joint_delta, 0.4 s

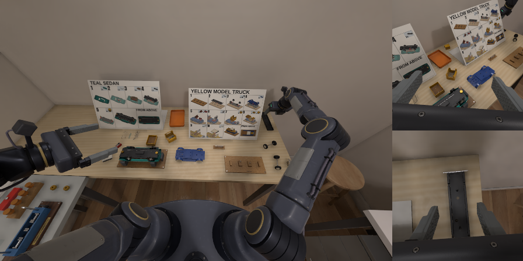R joints 29 59 18 39 -28 54 -18, 700 -470 882, 41 0 -91, 1 -100 0, 60. L joints 51 -27 -7 123 50 82 60, 291 304 1144, 71 -55 -44, -66 -74 -13, 110. Torso joints 489. Base. Camera 48 1 1497, 63 2 -78, 3 -100 0

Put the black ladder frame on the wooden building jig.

R508515496514499471500500 B500500500
